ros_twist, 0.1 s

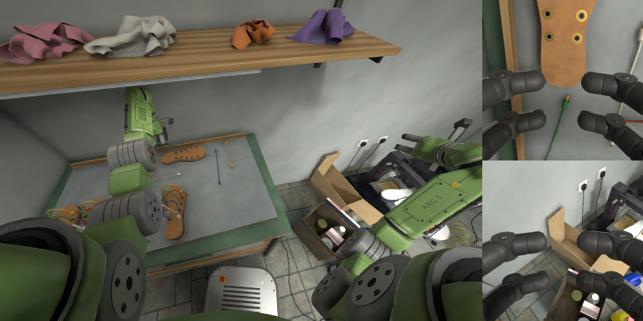R 520 -560 328, 74 -34 -58, -42 -91 -1, 22, tips 19 -19 131, 18 19 130, -18 19 131, -18 -19 131. L 658 429 140, 0 1 -100, -94 -34 0, 26, tips 18 21 130, 18 -21 130, -18 -21 130, -18 21 130. Base. Camera 111 -3 726, 62 4 -79, 6 -100 -1

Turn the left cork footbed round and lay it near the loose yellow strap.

right_twist: {linear: {x: 0.002, y: 0.003, z: 0.001}, angular: {x: 0.00, y: 0.00, z: 0.00}}
right_gripper: {position: 0.022}
right_thumb: {thumb_x: 0.000, thumb_y: 0.000, thumb_z: 0.000}
right_index: {index_x: 0.000, index_y: 0.000, index_z: 0.000}
right_middle: {middle_x: 0.000, middle_y: 0.000, middle_z: 0.000}
right_ring: {ring_x: 0.000, ring_y: 0.000, ring_z: 0.000}
left_twist: {linear: {x: 0.000, y: 0.000, z: 0.000}, angular: {x: 0.00, y: 0.00, z: 0.00}}
left_gripper: {position: 0.027}
left_thumb: {thumb_x: 0.000, thumb_y: 0.000, thumb_z: 0.000}
left_index: {index_x: 0.000, index_y: 0.000, index_z: 0.000}
left_middle: {middle_x: 0.000, middle_y: 0.000, middle_z: 0.000}
left_ring: {ring_x: 0.000, ring_y: 0.000, ring_z: 0.000}
cmd_vel: {linear: {x: 0.002, y: -0.036}, angular: {z: -0.13}}
